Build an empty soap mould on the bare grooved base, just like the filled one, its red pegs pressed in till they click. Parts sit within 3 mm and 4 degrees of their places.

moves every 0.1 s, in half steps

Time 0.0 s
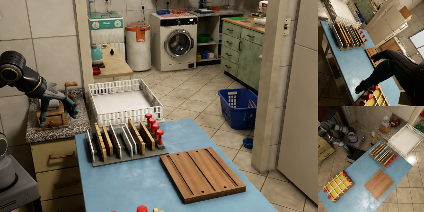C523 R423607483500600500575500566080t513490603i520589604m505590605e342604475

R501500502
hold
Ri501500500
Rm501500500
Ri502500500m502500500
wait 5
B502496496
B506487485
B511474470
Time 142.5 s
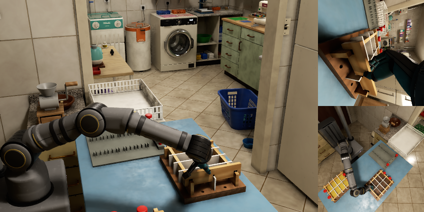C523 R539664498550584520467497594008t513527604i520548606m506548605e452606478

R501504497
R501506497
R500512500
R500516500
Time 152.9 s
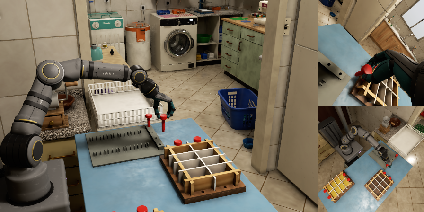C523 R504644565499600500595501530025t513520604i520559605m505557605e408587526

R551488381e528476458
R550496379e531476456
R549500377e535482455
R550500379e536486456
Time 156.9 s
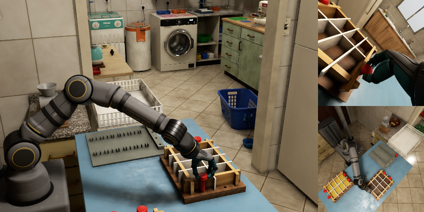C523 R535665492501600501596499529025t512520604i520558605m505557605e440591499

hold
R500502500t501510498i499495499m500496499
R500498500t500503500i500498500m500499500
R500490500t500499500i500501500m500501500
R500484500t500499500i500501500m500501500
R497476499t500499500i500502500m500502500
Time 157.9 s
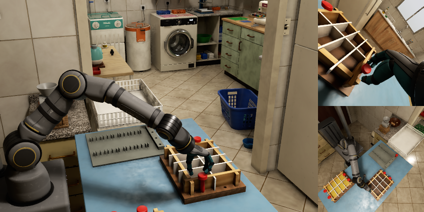C523 R530661492501600501596499529039t512514605i520565605m505565605e436587499

R477514499i500502500e489492506
R496528500
R500536500
R500534500m501501501
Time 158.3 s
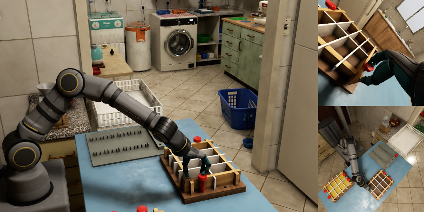C523 R528663492502600502596498529041t512512605i520566605m505565604e434586500

R499528498m501502501
R501510497
R499498498m501503502
R499488498
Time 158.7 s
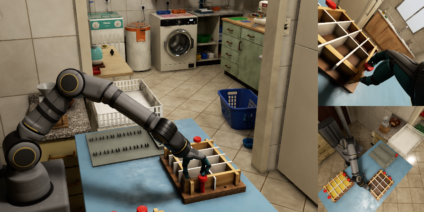C523 R528663492501600502596498529042t512512605i520567605m506566605e435586499

R500480500
R500482500m500501501
R500488500m499499500
Rm499499499
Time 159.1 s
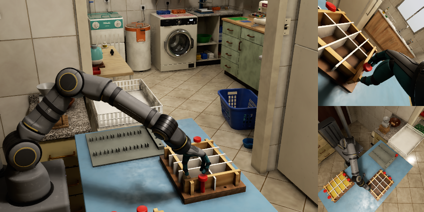C523 R528661492500600501596499529043t512512605i520567605m505568606e434585500

hold
hold
R491488530501498502500
R482478564
R470478602503496501500
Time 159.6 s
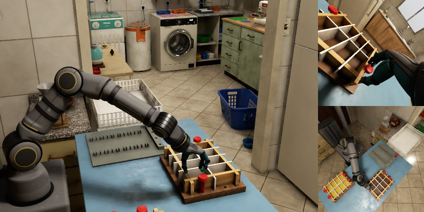C523 R527659496500600502595500530042t512512605i520567605m505567605e432584501

R464488621503494501500
R459498630505492502500
R459500632506492503500e461494541
R459500632506494503500
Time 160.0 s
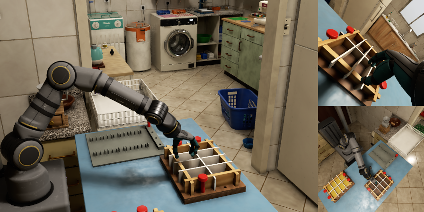C523 R520658517499600504594500533042t512512605i520567605m505567605e424581507

R457500633504494503500
R459500632504494503500
R459498632505492502500
R459500632505492502500
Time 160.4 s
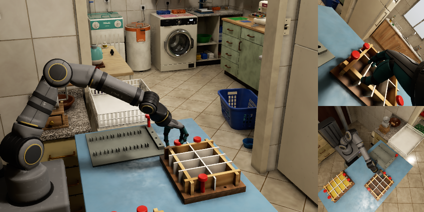C523 R512658540497600506593500537042t512512605i520567605m505567605e418582514

R459500632505494502500
R459500632505494502500e473524552
R460498631505494502500
R459500632505492502500
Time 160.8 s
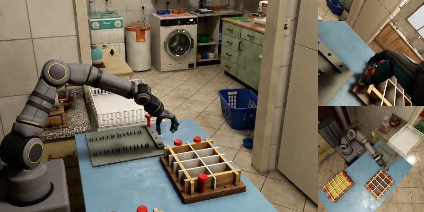C523 R505658563496600509592500540042t512512605i520567605m505567605e414585522

R459500630505492502500
R458500631506492503500
R460500631
R459500632505494502500
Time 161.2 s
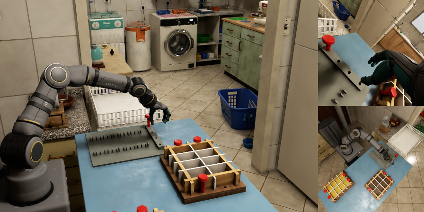C523 R498658583494599511590501544042t512512605i520567605m505567605e411592530

R459500632505494502500
R459498630505492502500
R463500623505494502500e510572540
R468506603505494502500
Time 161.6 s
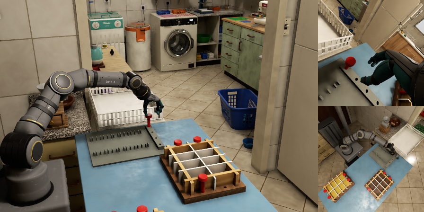C523 R489658608492599513588501547042t512512605i520567605m505567605e411602537

R476514578
R486512546
hold
hold
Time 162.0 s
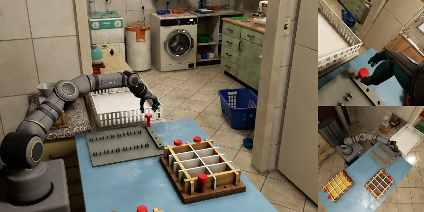C523 R486660619491599514587501549042t512512605i520567605m505567605e414610541

hold
hold
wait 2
R502498495
hold
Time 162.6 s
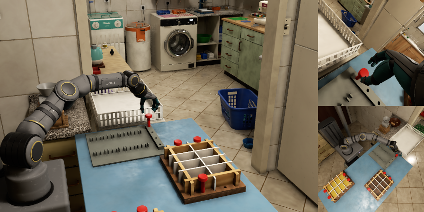C523 R486660619491599515587500549042t512512605i520567605m505567605e414610540

hold
hold
R502514499503498501500
R504526498
R503534496
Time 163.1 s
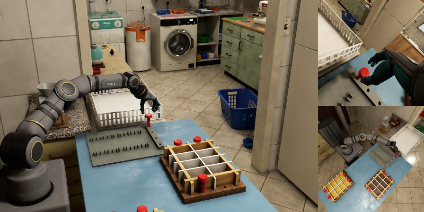C523 R486662619491598516587500549042t512512605i520567605m505567605e414610540

R501530497
R501520497
hold
hold
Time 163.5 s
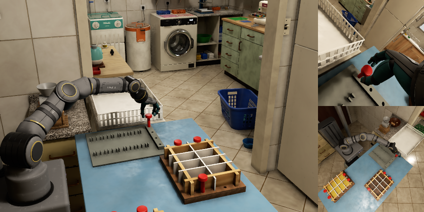C523 R486666619491598516587500550042t512512605i520567605m505567605e414611541

hold
hold
Rt500505500i500495500m500495500
hold
Rt500505500i500495500m500495500
